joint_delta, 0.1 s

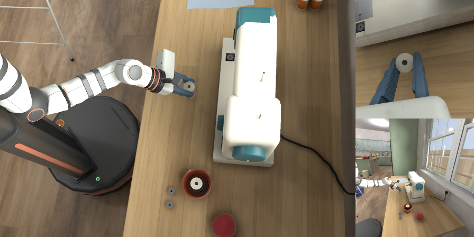R joints -11 7 81 -35 -41 -115, 410 -348 73, 54 -46 -71, -65 -76 0, 31. Torso joints 902. Camera 220 -708 1000, 11 32 -94, 78 -61 -12

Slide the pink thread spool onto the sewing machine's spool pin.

R493523626568381442469
